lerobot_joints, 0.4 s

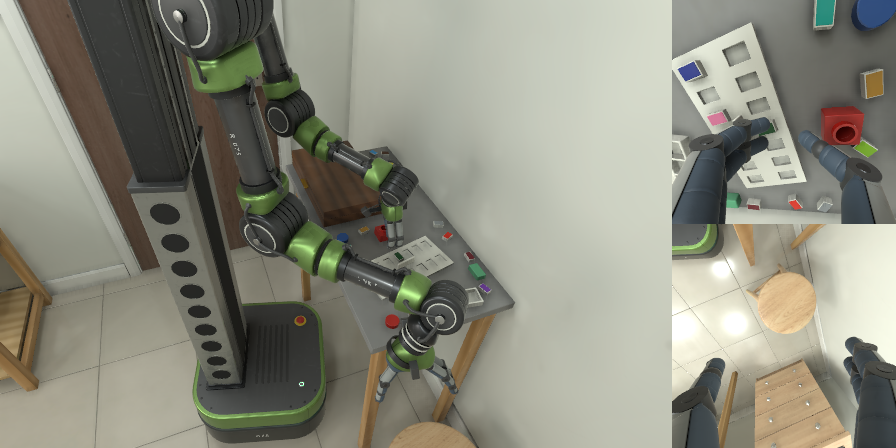R joints 31 3 86 -22 -108 -31, 399 -466 887, 20 -16 -97, 98 2 20, 126, tips 0 -75 146, 12 74 147, -12 74 147. L joints -39 10 72 -28 -102 -46, 435 -9 860, 9 -10 -99, -6 99 -11, 31, tips 0 25 145, 12 -24 146, -12 -24 147. Torso joints 795. Base. Camera 192 -831 1700, 7 73 -68, 100 -8 2
{"right_j1.pos": 31.4, "right_j2.pos": 3.1, "right_j3.pos": 85.5, "right_j4.pos": -22.1, "right_j5.pos": -108.2, "right_j6.pos": -31.5, "right_grip.pos": 100, "right_thumb_x.pos": 0.0, "right_thumb_y.pos": -74.9, "right_thumb_z.pos": 145.6, "right_index_x.pos": 11.5, "right_index_y.pos": 73.7, "right_index_z.pos": 146.7, "right_middle_x.pos": -11.5, "right_middle_y.pos": 73.7, "right_middle_z.pos": 146.7, "left_j1.pos": -39.3, "left_j2.pos": 9.9, "left_j3.pos": 72.0, "left_j4.pos": -27.6, "left_j5.pos": -102.2, "left_j6.pos": -46.1, "left_grip.pos": 25, "left_thumb_x.pos": 0.0, "left_thumb_y.pos": 24.5, "left_thumb_z.pos": 145.0, "left_index_x.pos": 11.5, "left_index_y.pos": -23.5, "left_index_z.pos": 146.4, "left_middle_x.pos": -11.5, "left_middle_y.pos": -24.0, "left_middle_z.pos": 146.6, "t1.pos": 795.3, "forward.pos": 0.0, "left.pos": 0.0, "turn_left.pos": 0.0}

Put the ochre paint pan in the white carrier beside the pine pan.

{"right_j1.pos": 31.4, "right_j2.pos": 3.1, "right_j3.pos": 85.4, "right_j4.pos": -22.1, "right_j5.pos": -108.2, "right_j6.pos": -31.5, "right_grip.pos": 100, "right_thumb_x.pos": 0.0, "right_thumb_y.pos": -74.8, "right_thumb_z.pos": 145.6, "right_index_x.pos": 11.5, "right_index_y.pos": 73.6, "right_index_z.pos": 146.8, "right_middle_x.pos": -11.5, "right_middle_y.pos": 73.6, "right_middle_z.pos": 146.8, "left_j1.pos": -35.1, "left_j2.pos": 3.2, "left_j3.pos": 81.2, "left_j4.pos": -12.7, "left_j5.pos": -103.5, "left_j6.pos": -19.0, "left_grip.pos": 25, "left_thumb_x.pos": 0.0, "left_thumb_y.pos": 24.0, "left_thumb_z.pos": 145.0, "left_index_x.pos": 11.5, "left_index_y.pos": -23.1, "left_index_z.pos": 146.3, "left_middle_x.pos": -11.5, "left_middle_y.pos": -23.4, "left_middle_z.pos": 146.5, "t1.pos": 795.3, "forward.pos": 0.1, "left.pos": -0.1, "turn_left.pos": 0.0}
